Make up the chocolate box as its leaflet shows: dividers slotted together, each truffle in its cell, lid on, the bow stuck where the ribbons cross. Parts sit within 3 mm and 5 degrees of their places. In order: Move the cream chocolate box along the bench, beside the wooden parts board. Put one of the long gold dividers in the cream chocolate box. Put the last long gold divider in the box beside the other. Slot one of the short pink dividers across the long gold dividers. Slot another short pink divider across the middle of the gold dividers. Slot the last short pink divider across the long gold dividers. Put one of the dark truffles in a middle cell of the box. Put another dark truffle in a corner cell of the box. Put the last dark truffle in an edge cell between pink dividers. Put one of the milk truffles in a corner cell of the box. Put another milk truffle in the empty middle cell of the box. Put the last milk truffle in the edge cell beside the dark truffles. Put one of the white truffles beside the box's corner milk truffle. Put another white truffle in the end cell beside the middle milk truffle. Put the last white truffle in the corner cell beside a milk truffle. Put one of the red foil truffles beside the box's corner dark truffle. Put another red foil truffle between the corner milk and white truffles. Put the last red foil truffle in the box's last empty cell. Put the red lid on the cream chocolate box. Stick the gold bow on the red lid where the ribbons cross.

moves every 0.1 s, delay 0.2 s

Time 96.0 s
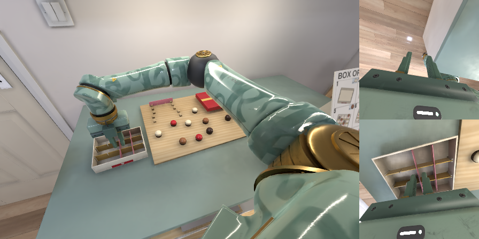C541 R443601334501600500594499534016e514537346 L385589271500600500595500532038e379550201 E454542

R513486531499521500500
R518492542499527500500
R520496545500528500500
R521498547500530500500
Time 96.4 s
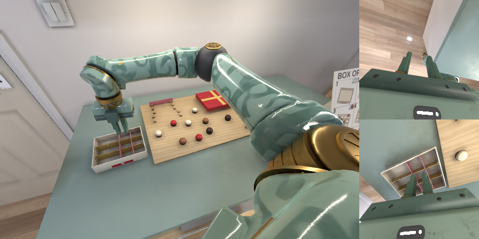C541 R449595346500600499600500506016e521534348 L385589271500600500595500532038e379550201 E454542

R521499547500530500500
R520500547500529500500
R520499547501530500500
R521499546501530501500
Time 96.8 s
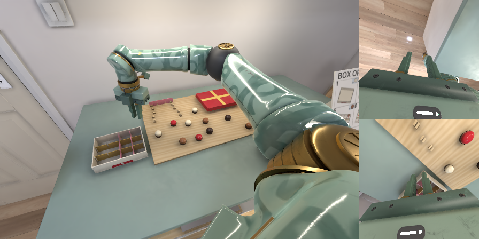C541 R458595367500600499592500461016e528535350 L385589271500600500595500532038e379550201 E454542

R521499547501530501500
R520499548500529500500
R519500546500528500500
R518501541501526500500
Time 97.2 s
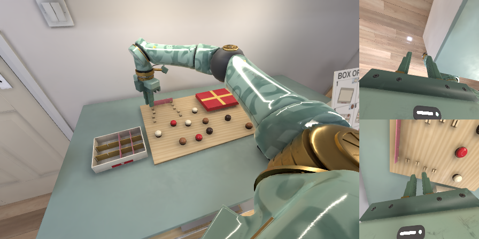C541 R467594388499600499565500424016e529536350 L385589271500600500595500532038e379550201 E454542

R515502535501522500500
R510504525501516500500
R505505514501509500500
R502504506501504500500
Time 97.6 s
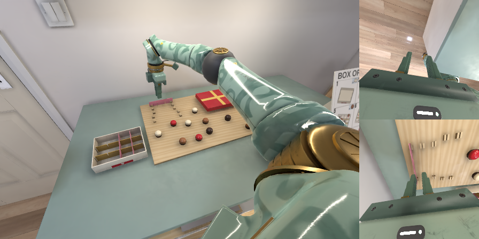C541 R475596403499600500536500407016e523538349 L385589271500600500595500532038e379550201 E454542

hold
hold
hold
hold
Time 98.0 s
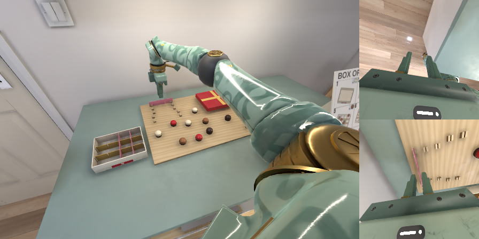C541 R475597405499600500533501406016e521539349 L385589271500600500595500532038e379550201 E454542

R500500500
R500505500
R500511500499501499500
R500514501
R500515501
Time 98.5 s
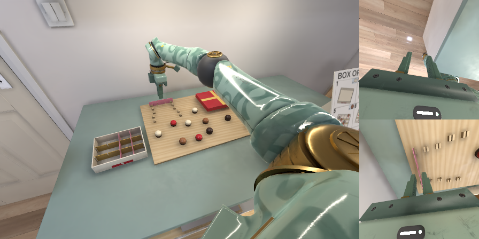C541 R475599405500600500532500405016e520540348 L385589271500600500595500532038e379550201 E454542

R500512500
R500508499
R500504499
hold
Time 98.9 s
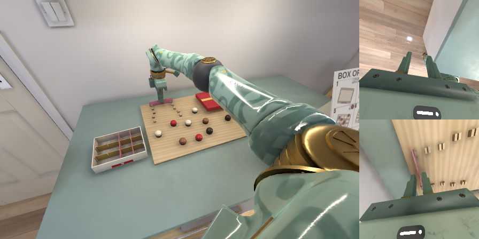C541 R475605405500600500532500405016e518543348 L385589271500600500595500532038e379550201 E454542

hold
hold
R501499500500500500485
hold
hold
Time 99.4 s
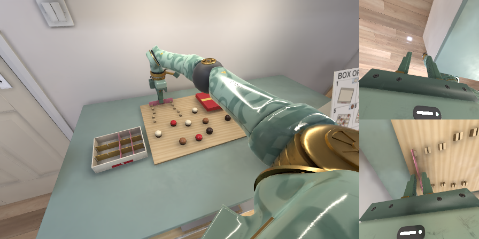C541 R475605405500600500532500405014e518543348 L385589271500600500595500532038e379550201 E454542

hold
R500494500
R500484499
R497475493501494500500
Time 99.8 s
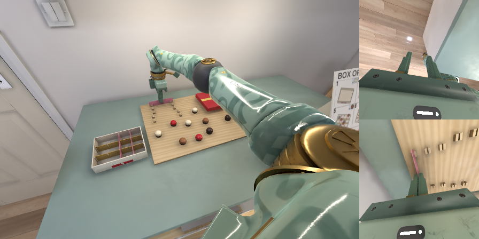C541 R475604405500600499532499405000e518543348 L385589271500600500595500532038e379550201 E454542

R491470481501484500500
R484474466500476500500
R477484453500471500500
R473493446500469500500
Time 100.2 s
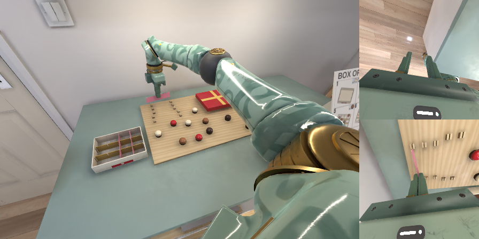C541 R470593398500600501552500414000e525536349 L385589271500600500595500532038e379550201 E454542

R471498444500468500500
R471500444499469500500
R471500443499469500500e488500497
R471499443500468500500e482501496
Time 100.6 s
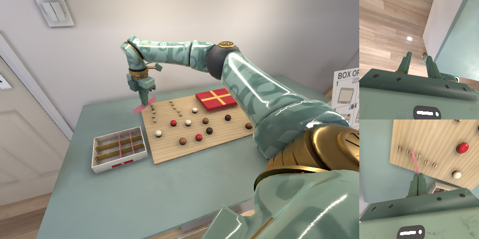C541 R458592374500600501585501448000e526533349 L385589271500600500595500532038e379550201 E454542

R471500443500468500500
R471501443499468499500
R471501444499469500500
R474504449500472500500
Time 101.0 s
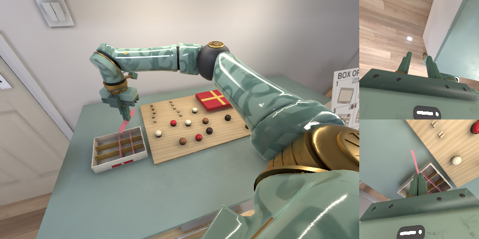C541 R444592350500600501600500494000e517533347 L385589271500600500595500532038e379550201 E454542

R479509458500476500500
R485513470500481500500
R492513485499489501500
R498509495499495501500
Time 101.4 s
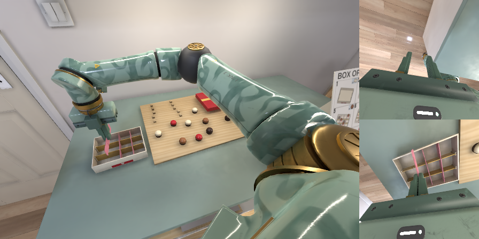C541 R434596332500600501595499531000e506534342 L385589271500600500595500532038e379550201 E454542

R500503499
hold
R500500500500500500500
hold
hold
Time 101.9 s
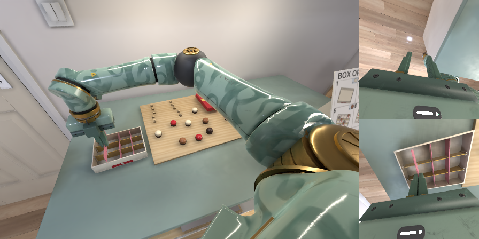C541 R433598330500600500594500535000e505535342 L385589271500600500595500532038e379550201 E454542

R501499499
hold
hold
hold
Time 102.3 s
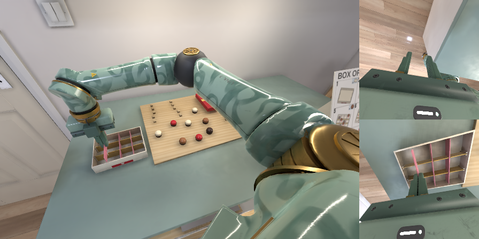C541 R433598330500600500594500535000e505535342 L385589271500600500595500532038e379550201 E454542

R500499500
R500500501500500499500
R500501501
R500501500500500499500
R500501500
hold
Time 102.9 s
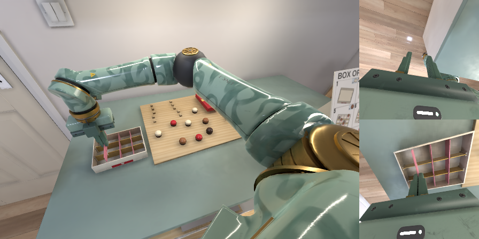C541 R433599331501600500594499535000e504535342 L385589271500600500595500532038e379550201 E454542

hold
R500501500
R500503500
R501504499
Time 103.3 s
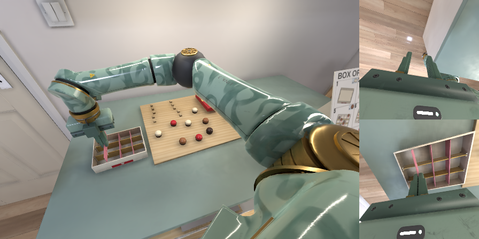C541 R433599331501600500594499535000e504536342 L385589271500600500595500532038e379550201 E454542

R501504499
R501504500
R500504500
R500505500
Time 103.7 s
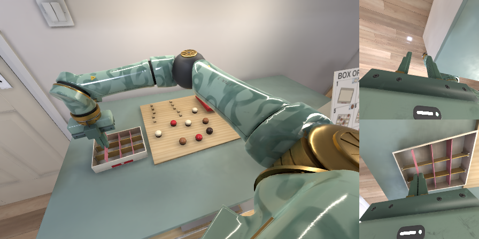C541 R433601331501600500594499535000e504537342 L385589271500600500595500532038e379550201 E454542

R501505500
R501505500
R501505500
R500505499
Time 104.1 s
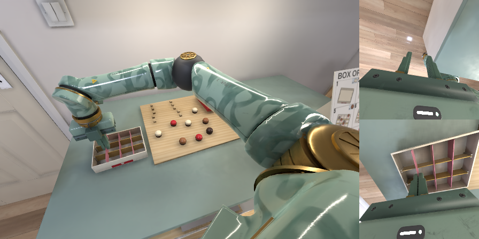C541 R433603331501600500594499535000e504538342 L385589271500600500595500532038e379550201 E454542

R500505499
R501504500
R501503500
R500503500
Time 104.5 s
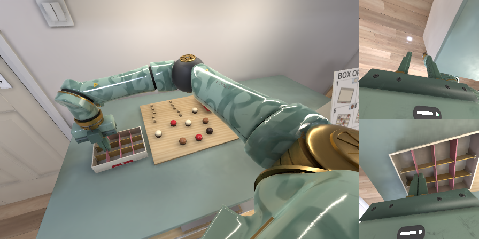C541 R433606331501600500594499535000e504539342 L385589271500600500595500532038e379550201 E454542

R500502499
R500503499
hold
hold
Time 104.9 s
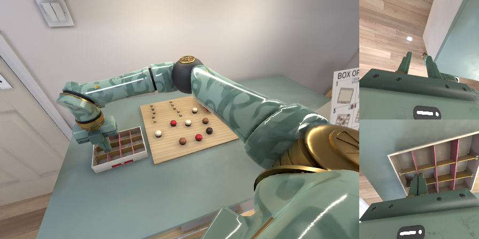C541 R433607331501600500594499535000e503540342 L385589271500600500595500532038e379550201 E454542

R500500500500500500500
hold
hold
hold
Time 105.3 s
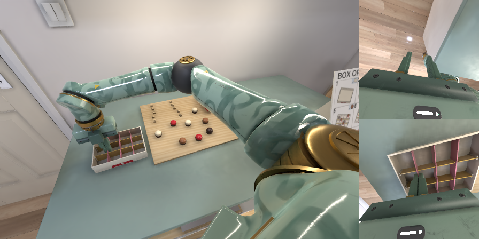C541 R433607331502600499594499535000e503540342 L385589271500600500595500532038e379550201 E454542

R500500500500500500537
hold
hold
R501499499
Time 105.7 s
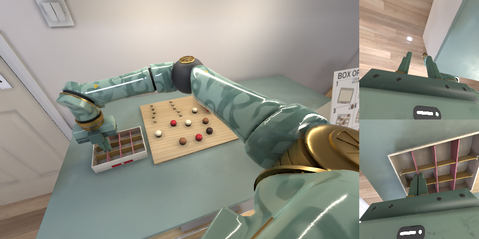C541 R433607331502600499594499535030e503540341 L385589271500600500595500532038e379550201 E454542

R501498499
R501492500501500501500
R501483500
R506477502501502500500
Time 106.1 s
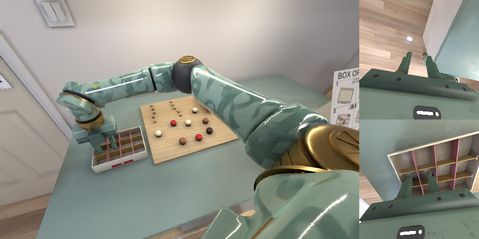C541 R433606331501600500594499535038e504539342 L385589271500600500595500532038e379550201 E454542

R513474506501505500500
R529479516501510500500
R545487527501514500500
R554494532502516501500
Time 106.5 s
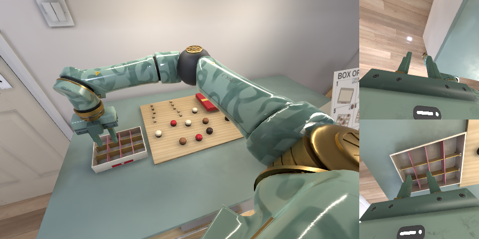C541 R440596334501600502596499527038e511533345 L385589271500600500595500532038e380550201 E454542

R555498533502517500500
R556500533502517500500
R557500533502517500500
R556500533502517499500
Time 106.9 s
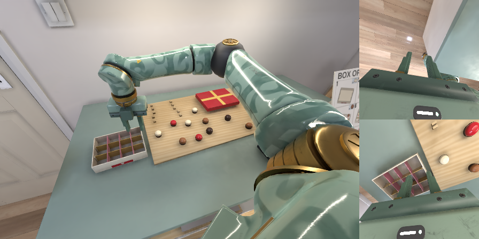C541 R464594348500600505600500503038e536532351 L385589271500600500595500532038e379550201 E454542

R557500534502517499500
R557500533502517499500
R557500533502517499500
R557501533502517499500
